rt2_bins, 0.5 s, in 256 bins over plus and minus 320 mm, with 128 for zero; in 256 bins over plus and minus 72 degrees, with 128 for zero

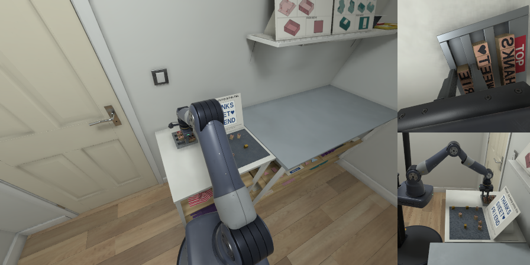R 628 129 36, 1 0 -100, 97 24 1, 29. Base. Camera 22 141 702, 70 -11 -70, -16 -99 0

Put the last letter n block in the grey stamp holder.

0 115 106 144 128 128 109 177 128 128 128
